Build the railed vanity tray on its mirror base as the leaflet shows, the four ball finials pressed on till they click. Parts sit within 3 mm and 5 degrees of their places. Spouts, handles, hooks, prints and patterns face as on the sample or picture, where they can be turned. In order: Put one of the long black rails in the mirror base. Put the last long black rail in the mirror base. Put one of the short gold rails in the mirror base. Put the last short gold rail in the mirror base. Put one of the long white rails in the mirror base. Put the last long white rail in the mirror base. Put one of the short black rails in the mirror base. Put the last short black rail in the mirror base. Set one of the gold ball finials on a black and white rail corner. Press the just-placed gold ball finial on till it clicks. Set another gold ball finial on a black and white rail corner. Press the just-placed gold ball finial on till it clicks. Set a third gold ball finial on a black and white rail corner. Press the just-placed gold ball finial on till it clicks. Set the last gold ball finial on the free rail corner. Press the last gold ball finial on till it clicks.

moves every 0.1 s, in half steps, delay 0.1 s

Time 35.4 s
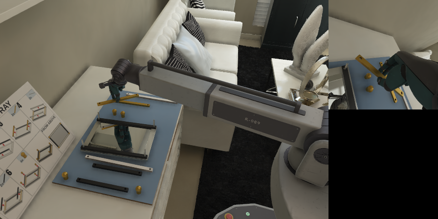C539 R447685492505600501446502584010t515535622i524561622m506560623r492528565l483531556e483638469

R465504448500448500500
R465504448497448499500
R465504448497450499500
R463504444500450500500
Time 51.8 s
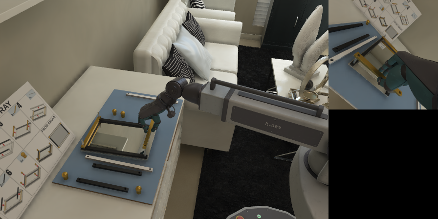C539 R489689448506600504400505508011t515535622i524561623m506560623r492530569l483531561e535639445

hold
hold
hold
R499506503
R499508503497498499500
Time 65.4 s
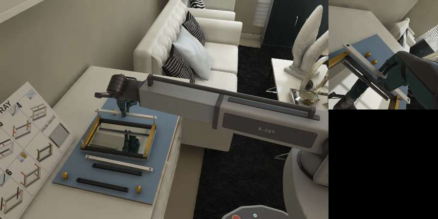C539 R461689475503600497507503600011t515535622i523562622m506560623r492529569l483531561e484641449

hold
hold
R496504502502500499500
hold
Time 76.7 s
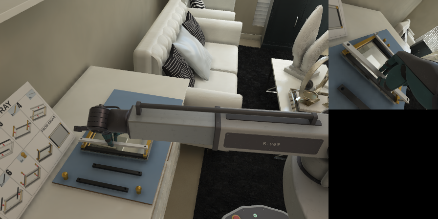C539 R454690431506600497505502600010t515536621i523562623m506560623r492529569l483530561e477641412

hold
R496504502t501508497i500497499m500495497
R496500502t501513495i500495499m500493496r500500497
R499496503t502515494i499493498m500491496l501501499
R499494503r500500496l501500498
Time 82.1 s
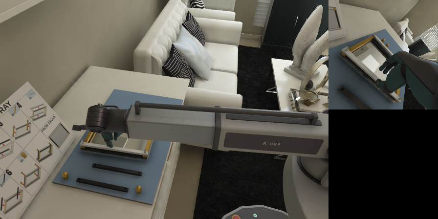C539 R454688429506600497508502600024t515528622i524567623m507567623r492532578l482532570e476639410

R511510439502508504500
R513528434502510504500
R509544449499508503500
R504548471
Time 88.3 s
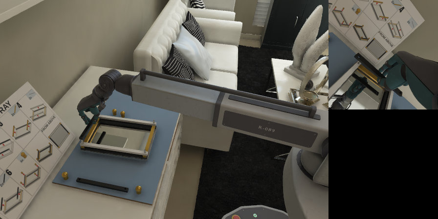C539 R428685455503600505401503511011t515535622i523561623m506560623r492529568l483531561e476638454

hold
R498504501
hold
hold
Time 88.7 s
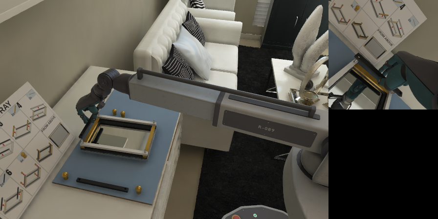C539 R426686458503600505400503509011t515535622i523561623m506560623r492529568l483531561e474639457

R498510501
R497516499498500496500
R497516499
R497512499
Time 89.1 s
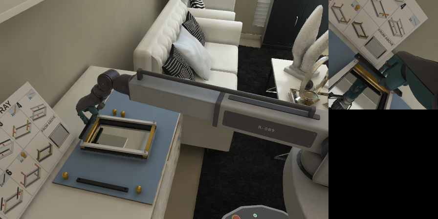C539 R426688457504600504400504509011t515535622i523561623m506560623r492529568l483531561e474640457

R498508501
hold
hold
R499504503502500499500
R499506503
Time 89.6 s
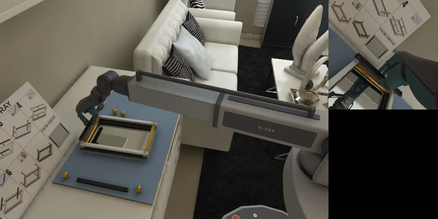C539 R426689457504600504400504509011t515535622i523561623m506560623r492529568l483531561e474641456

R499508503
R499510503
R499512503
R496514502
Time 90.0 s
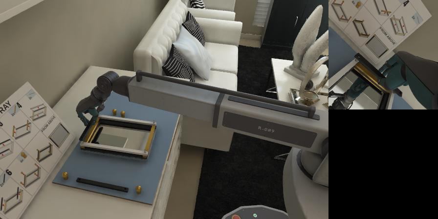C539 R426690457505600505400504509011t515535622i523561623m506560623r492529568l483531561e474642456

R496512502
hold
Rt499506498m500495498l501500501
hold
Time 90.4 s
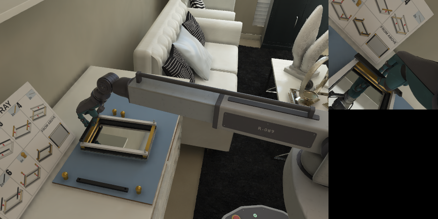C539 R426691457505600505400504509011t515535622i523561623m506560623r492529568l483531561e474643456

R499508503
R499518503
R498528501
R498524501
hold
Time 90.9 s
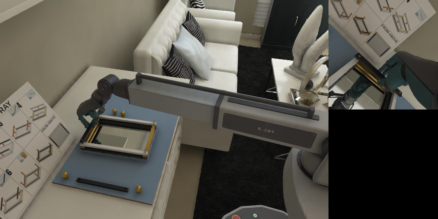C539 R426694457505600505400504509011t515535622i523561623m506560623r492529568l483531561e474645456

hold
hold
Rt500503499i500499500m500498499
R499502503t499500500i500499500m500501500r500500501l500500501
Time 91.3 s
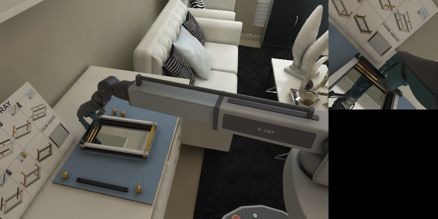C539 R426695457505600505400504509011t515535622i523561623m506560623r492529568l483531561e474646456

R499500503t500499500i500501500r500500501l500500501
R498498501i500501500m500501500r500500499l501500500
R498496501t500499500i500501500m500501500r500500499l500500499
R498492501t500498500i500502500
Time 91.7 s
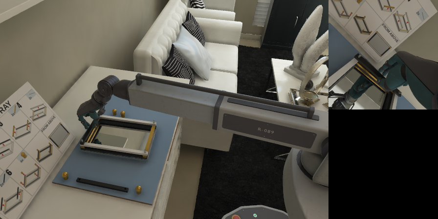C539 R426694457504600505400504509013t515534623i523562623m506561623r492529569l483531561e474645456

R497486504t500495500i500505500m500505500r500501503l500500502
R497482504t500494499i500505500m500506499r499502505l499501504
R499482503i500503500l500501508
R499482503t501498500m500502500r499501506l500501508
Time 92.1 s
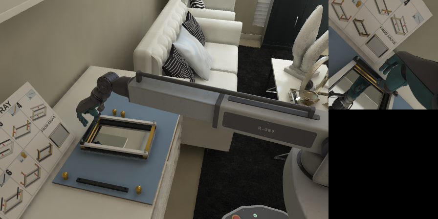C539 R426689457505600505400504509024t514528622i523567623m506567623r492531573l482532564e474641456

R498486501l500500505
R496492502r500500502l500501504
Rr500500501
R499504503
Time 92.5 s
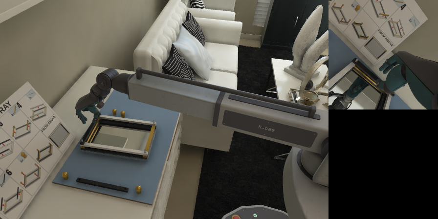C539 R426686457505600505400504509024t515528622i523567623m506567623r491532578l482532570e474639456

hold
hold
R505504478500506500500
R515504451498514501500
R520504435498530501500
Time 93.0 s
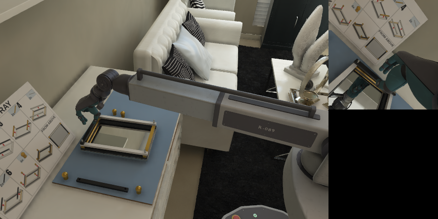C539 R428686452504600505401504513024t515528622i523567623m506567623r491532578l482532570e476638451

R522504434500546500500
R520504435500552500500
R519504441499554498500
R517506446499554498500
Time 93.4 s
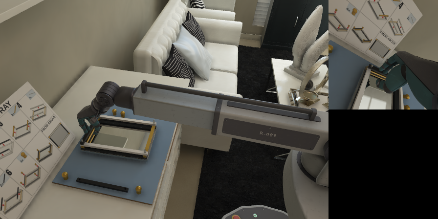C539 R433686438505600502412503547024t515528622i523567623m506567623r491532578l482532570e479638431

R515506447500554500500
R517504446500554500500
R516504449500554500500
R516504449500554500500
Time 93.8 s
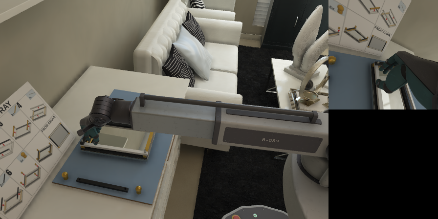C539 R437686427504600501437502578024t515528622i523567623m506567623r491532578l482532570e478637414

R514506449499554498500
R516506449499554498500
R516506449499554498500
R516510444499554498500
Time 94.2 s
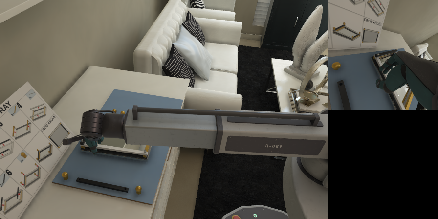C539 R440686417503600499467502594024t515528622i523567623m506567623r491532578l482532570e475637403

R518516439499554498500
R520528438499550498500
R519538436499546498500
R515544447499530498500
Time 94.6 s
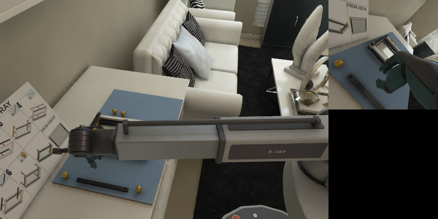C539 R445691402502600498509501600024t515528622i523567623m506567623r491532578l482532570e469641386

R510544464499514498500
R504532485
R498516496497502499500
hold
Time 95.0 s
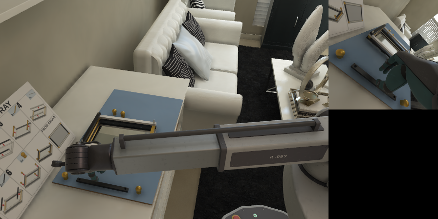C539 R447696397502600498515501599024t515528622i523567623m506567623r491532578l482532570e468646382

hold
R506524493499500498500
R511542486500500496500
R509548487
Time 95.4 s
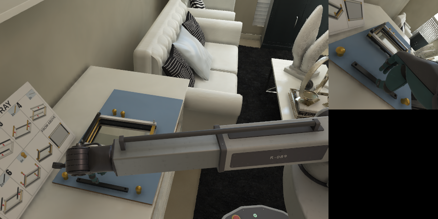C539 R448700395503600498516502599024t515528622i523567623m506567623r491532578l482532570e469649380

R504542494
R500526500
hold
R498506501
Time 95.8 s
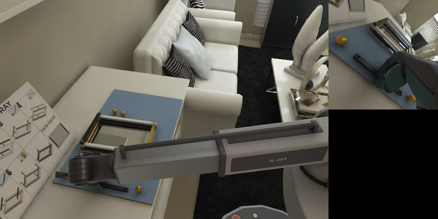C539 R449705394503600498516501599024t515528622i523567623m506567623r491532578l482532570e469653379

Rt500503500i500498500m500498500
Rt500506500i500495500m500494500
Ri500495500
Rt500506500i500494500m500494500
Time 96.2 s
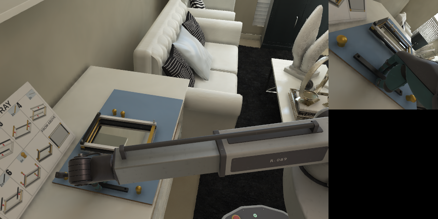C539 R449705394503600498516501599016t515532622i524563623m506562623r491532578l482532570e469653379

Rt500505500i500495499m500494500
Rt500505500i500495499m500494500
Rt500503498i500499500m500498499
Rt500507497i499498500m500498498r500499496l501499497
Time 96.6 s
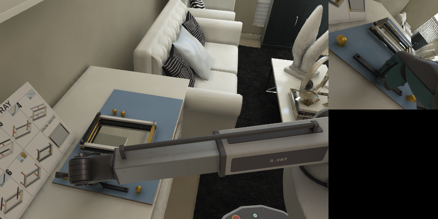C539 R449705394503600498516501599011t515534623i524560622m506559624r491532578l482532570e469653379

Rl501499496
Rt500509497i500496499m500495498r500499496
Rr500499496l501499496
hold
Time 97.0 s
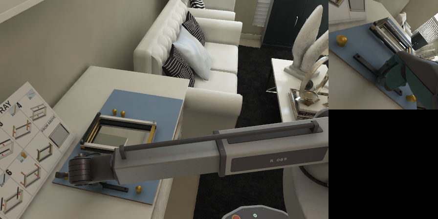C539 R449705394503600498516501599010t515534622i524560622m507559623r492530574l482531565e469653379

Rt501508498i499496499r500499496l501500497
Rr500499496l501500497
R499510503
R499514503r500500496
R497514504
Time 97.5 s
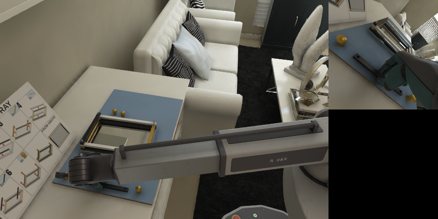C539 R449705394503600498516501599010t515534622i524560622m507559623r492529570l483531562e470654379

R497512504
R499502503
R499486503
R498460501
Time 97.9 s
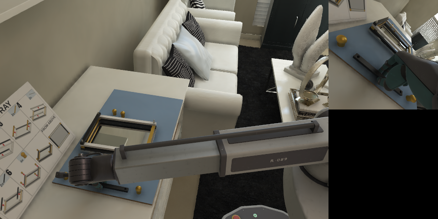C539 R449705394503600498516502599010t515534622i524560622m507559623r492530569l483531561e469653379

R499438503
R505420511
R514416525500498500500
R527444543500482500500
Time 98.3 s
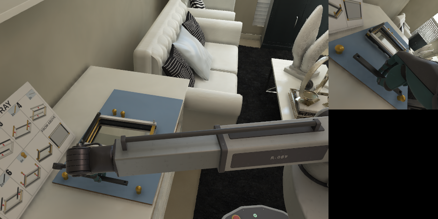C539 R450690395503600498515501599010t515534623i524560622m507559623r492530569l483531561e472639381

R539476559499464498500
R543498564497454499500
R541504558498452501500
R535504552500452500500
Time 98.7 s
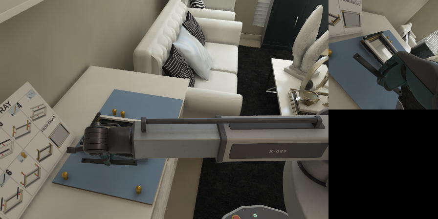C539 R458684407504600498490503599010t515534623i524560622m507559623r492530569l483531561e488635392

R532504549500450500500
R531504547500450500500
R530506546500452500500
R530504546500452500500
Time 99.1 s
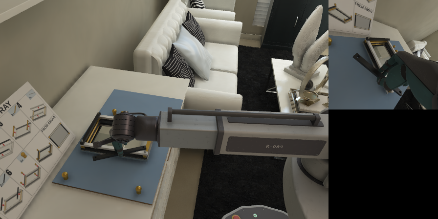C539 R466684417505600500455502589010t515534623i524560622m507559623r492530569l483531561e504636404

R529504544500452500500
R529504544500452500500
R530504546500450500500
R530504546499450498500
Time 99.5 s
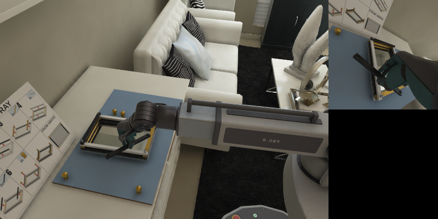C539 R472685426504600501427502568010t515534623i524560622m507559623r492530569l483531561e517636416

R533506546499452498500
R534506548500452500500
R535504552502452499500
R540506557502452499500t502509497i500497499m499495498r500500498
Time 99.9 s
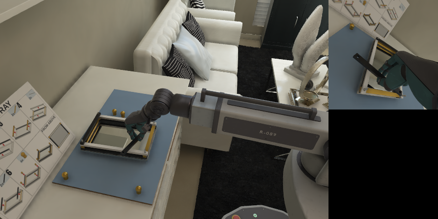C539 R479685434504600503409503542010t515534623i524560622m507559623r492530569l483531561e526636427

R540510557499456498500
R534516550499470498500
R525518539
R513514523502496499500
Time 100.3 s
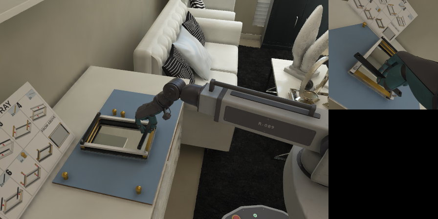C539 R488687447504600504401503513010t516534622i524560622m506559623r492530568l483531561e535638443

hold
hold
hold
R500508500500496496500
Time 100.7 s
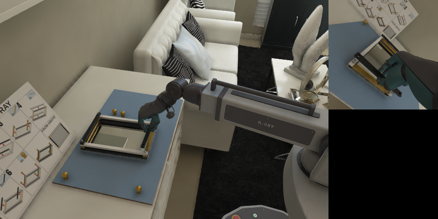C539 R489687448504600505401503512010t516535622i524560622m506559623r492530568l483531561e536639444

R501512497500492491500
R499512498
R498510501
hold
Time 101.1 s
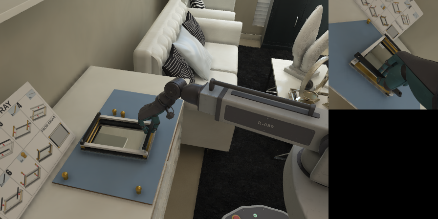C539 R489689448507600505401507509010t516535622i524560622m506559623r492530568l483531561e534639444

hold
hold
R499504503500498500500
R499506503501498502500t500509497
R499508503
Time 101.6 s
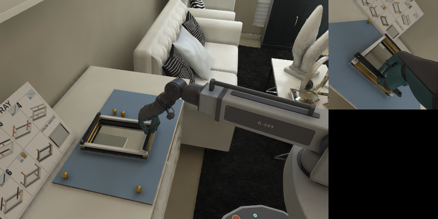C539 R489689448506600506400506508010t516535622i524560622m506559623r492530568l483531561e535640444

R496510502
R496514502
R498514501
R499510503
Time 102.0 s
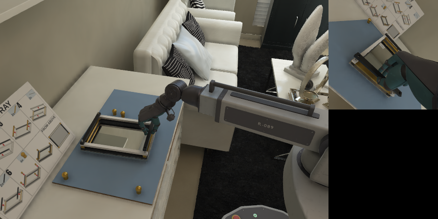C539 R489691448506600506400505508010t516535622i524560622m506559623r492530568l483531561e535641444

R499506503
hold
hold
R496512502
R496520502
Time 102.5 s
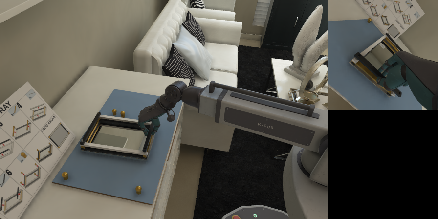C539 R489692448506600506400505508010t516535622i524561622m506559623r492530568l483531561e535642444

R498522501
R499518503
R499512503
hold
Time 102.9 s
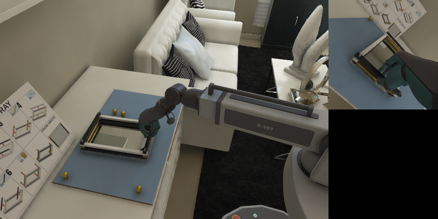C539 R489695448506600506400505508010t516535622i524560622m506559623r492530568l483531561e535644444

hold
Rt500504499i499498500m500497499r500500499
R498502501t500501500i500499500m500501500r500500501
Rt500499500i500501500r499500500
R499500503m500501500r500500499
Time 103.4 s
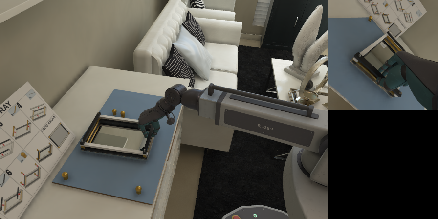C539 R489695448506600506400505508012t516534623i524561623m506560623r492530569l483531561e535644444

R499496503t500499500i500501500m500501500r500500499
R499490503t500499500i500502500
R496486502t500495500i500506500m500505500r500500501l500500501
R497482504t500494500i500507500m500507500r500500503l500501505
